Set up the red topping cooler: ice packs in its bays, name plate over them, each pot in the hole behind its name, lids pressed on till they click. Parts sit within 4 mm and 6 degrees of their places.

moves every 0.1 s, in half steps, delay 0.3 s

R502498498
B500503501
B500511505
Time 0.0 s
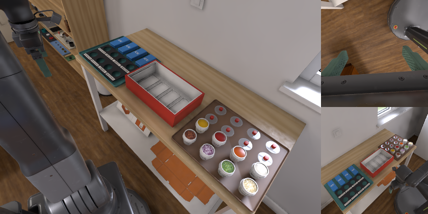C551 R408607376500600500546500411110e445517296

B499522511
R500502504 B499533517
B498543521
B498552525
B497558528
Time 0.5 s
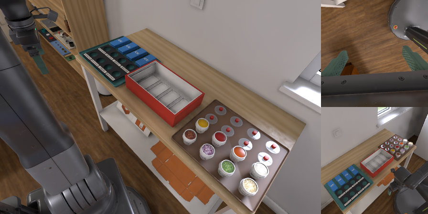C551 R401607381500600500548500412110e440517304

B497563531
B496566533
B496567534
B496566533
B497563531
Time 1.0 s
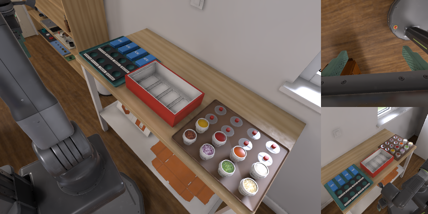C551 R372607403500600500557500418110e419517330

B497559529
B498553526
B498545522
B499535518
B499525513
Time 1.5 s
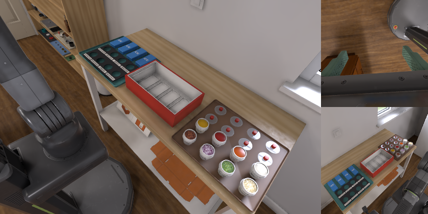C551 R340607422500600500566500425110e396517354

B499514507
hold
hold
hold
hold
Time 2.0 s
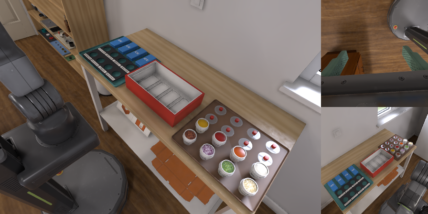C551 R328607427500600500569500428110e387517362

hold
hold
hold
R522502504500500500460
R546508511
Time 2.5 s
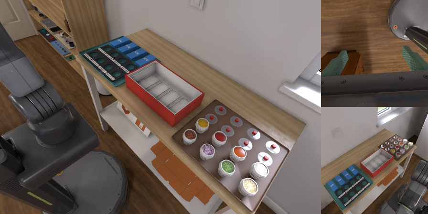C551 R328607427500600500569500428110e386517362

R576514519
R598518525
R608520527
R610520527
R608522527
R608522527
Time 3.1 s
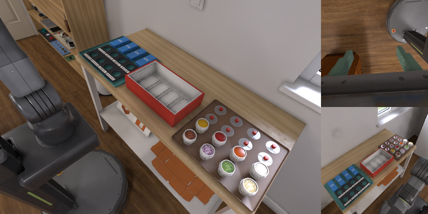C551 R346610432500600500569500428070e394515361

R610522527
R610520527
R610520529
R608522529
R608522529
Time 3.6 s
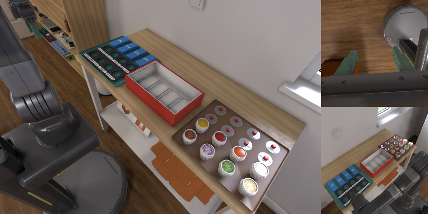C551 R374616440500600500569500428070e399515361

R610522527
R610522527
R608520527
R608520529
R610522529
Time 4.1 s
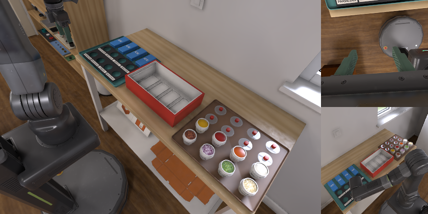C551 R403622447499600500569500428070e403516369

R610522529
R608520529
R608522527
R608522527
R608520527
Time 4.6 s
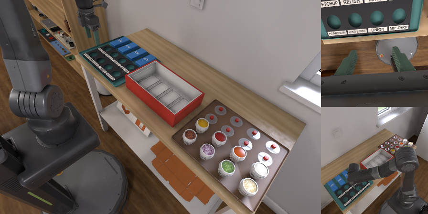C551 R432628455500600500569500428070e411520382

R608520527
R606522527
R606524527
R604530527500502500500
R596536523
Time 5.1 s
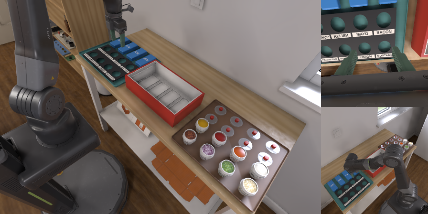C551 R461634463500600500569500428070e424527396

R564540515
R532536506502500498500
R510520502
R502506498
hold
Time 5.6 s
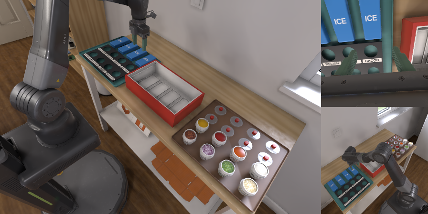C551 R484644469499600499569500427070e436537407

R498498498
hold
hold
hold
R498496496
hold
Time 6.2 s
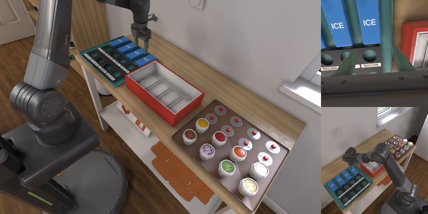C551 R485645469500600500569500427070e436537407

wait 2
R506516506
R514534518
R522560532
R528578538
R524588534
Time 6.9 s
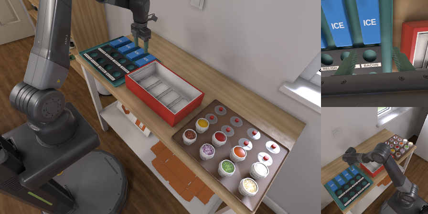C551 R485648470500600500569500427070e438540410

R518584524
R508562512
R502538502
R500516498502498500500
hold
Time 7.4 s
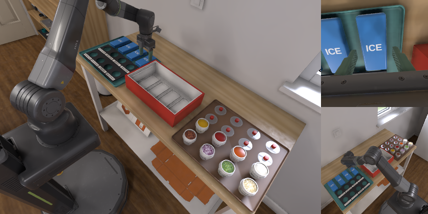C551 R491669478499600499569500427070e445554422

hold
R500498498500500500478
hold
hold
hold
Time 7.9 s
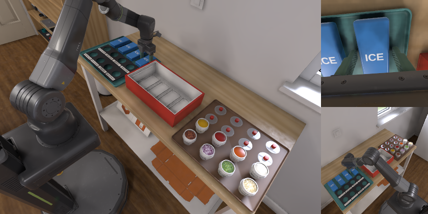C551 R491672479499600500569500428070e445556423

hold
hold
R498478498
R500454496500500498490
R504424484
R508408470
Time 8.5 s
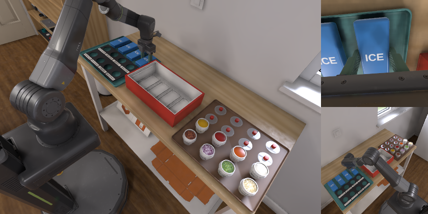C551 R491671479499600500569500428055e445555422

R515412444
R521428420
R525444406
R527452400
R527456398
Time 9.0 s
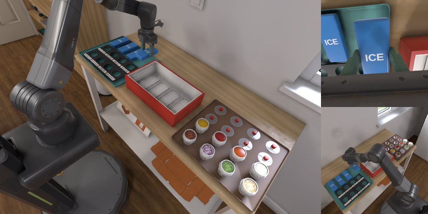C551 R495651468500600500569500428055e442541409

R527456400
R527456400
R529458398
R529458398
R527458400
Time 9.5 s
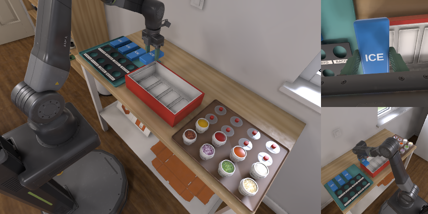C551 R502639441500600500569500428055e442530391

R527458400
R527460398
R527464396
R525474402
R517498432
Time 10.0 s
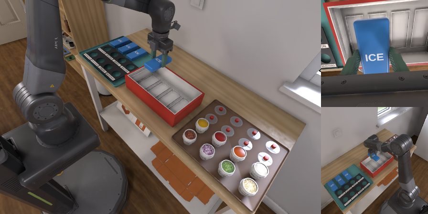C551 R510628414500600500569500428055e439523375

R510518464498502500500
R504518488
R500506496500500500500
hold
hold
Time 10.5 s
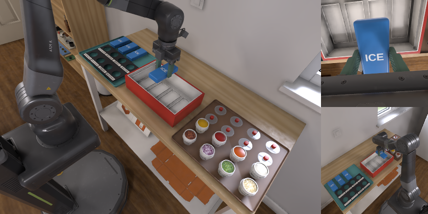C551 R514628399500600500569500427055e440522369

R510510494498500498500
R526528488496500496500
R548550479494500494500
R562566473492500492500
R566578471490500490500
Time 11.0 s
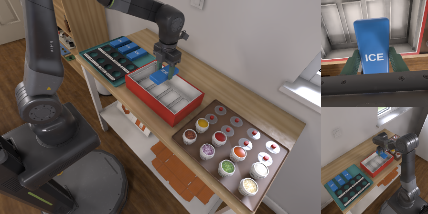C551 R517631397501600499569498428055e443523370

R564580471488500488500
R552584475488498486500
R538586480490498488500
R520578484494500492500
R510566490
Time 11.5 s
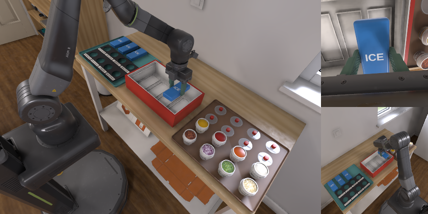C551 R533652390509599489568486429055e461533377

R504546494
R502528496500500498510
R500512496500500498504
hold
R498498500500500500500
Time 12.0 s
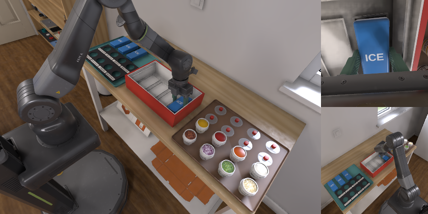C551 R537668388513598486568481429055e470542381

hold
hold
hold
hold
hold
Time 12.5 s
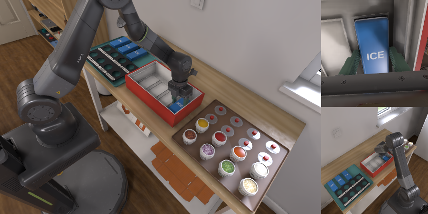C551 R537669387513598486568481429059e470542381

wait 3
R494478504
R492456506
R490426510502500502500
R486412518504500504510
R471424544504500504500
R453450573502500504500
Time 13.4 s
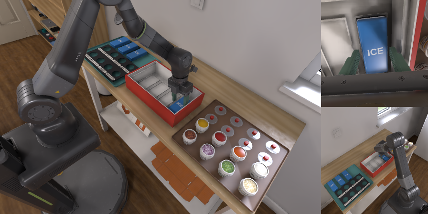C551 R536660389513598487568482429059e466537379

R445474591502500504500
R441490595
R439498593504500504500
R441500593
R441500593504500504500
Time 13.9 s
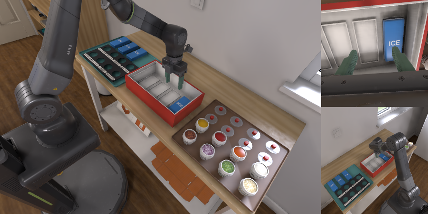C551 R525648408510599489568486428069e454532384

R441502593504500504500
R441500593504500502500
R441500593504500502500
R441500595504500504500
R443500593504500504500
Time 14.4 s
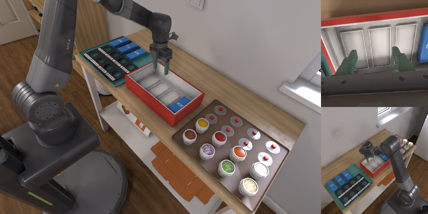C551 R509649433507599492569489428069e447533394

R443500593504500504500
R441500593506500504500
R441500593
R441500593504500504500
R443502593504500504500
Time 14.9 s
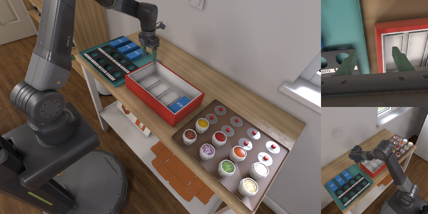C551 R494649459504600495569494428069e440537405

R443502591
R443508591504500502500
R447516585506500504500
R465526556
R482532526
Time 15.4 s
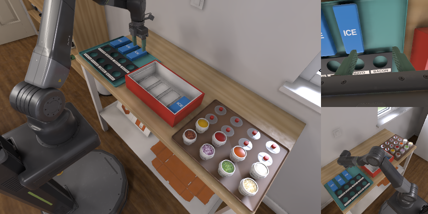C551 R478650484502600497569497428069e434545418

R494520506502500502500
hold
R502498496
hold
R500500498
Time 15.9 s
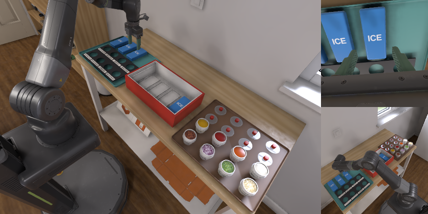C551 R473656493500600499569500427069e432550423

hold
hold
R502498496
hold
hold
hold
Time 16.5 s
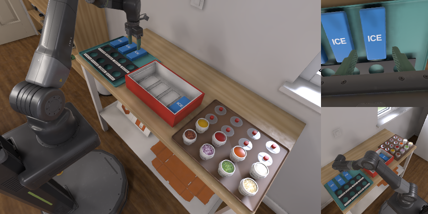C551 R473656493500600500569500428069e432550424

R504514500
R508534504
R512556508
R514566510
R510556506
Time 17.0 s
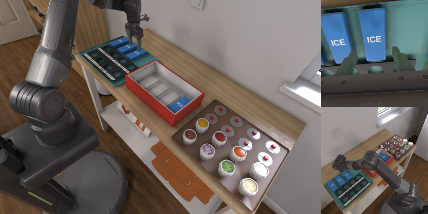C551 R474660493500600500569500427069e433553425

R502536500
R498514496
hold
hold
R500498498502498500478
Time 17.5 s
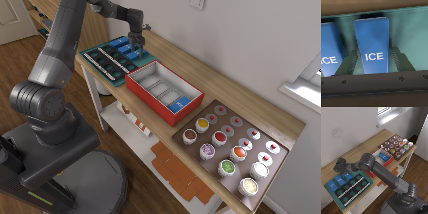C551 R476672495500600499569500427069e436560430

hold
R500498498500500500500
hold
hold
hold
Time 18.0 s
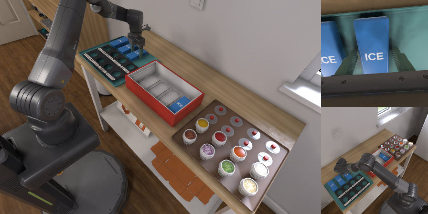C551 R476672495500600500569500428068e436560430

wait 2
R500482498
R502462494502500502500
R510438476504500504500
R517426452506500506500
R527432430506500506500
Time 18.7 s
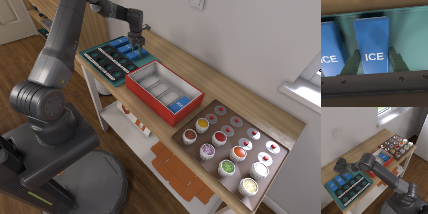C551 R476669495499600500569501428055e436558429

R533446416504500504500
R537460410504500504500
R535464408504500504500
R537468408502500504500
R537468408502500504500
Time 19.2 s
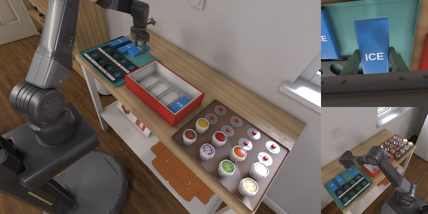C551 R483653476495600505569507428055e439542413

R537468408504500504500
R535466406504500504500
R535468406504500504500
R537472408504500504500
R537478408504500504500
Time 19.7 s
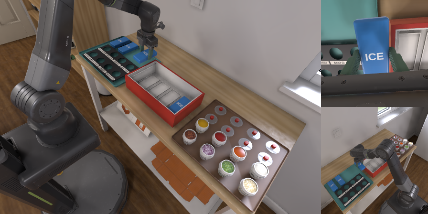C551 R493645452491599509569513429055e442532396

R533486414504500504500
R519506440502500504500
R508520472502500504500
R500518492
R498506498
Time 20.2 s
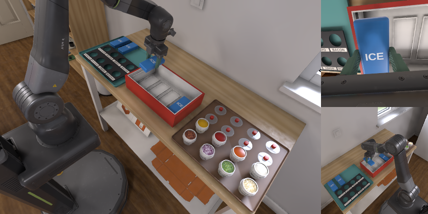C551 R502642430487598513568519429055e446528384

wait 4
R498496500
hold
hold
hold
R488514496
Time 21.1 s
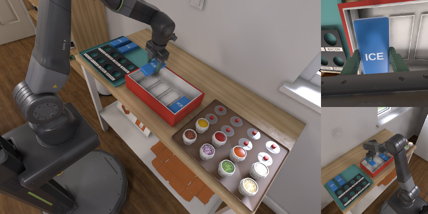C551 R502644429486598514568519429055e447529384

R478534494
R476562496
R478584500
R482584504
R488566506
R492544504
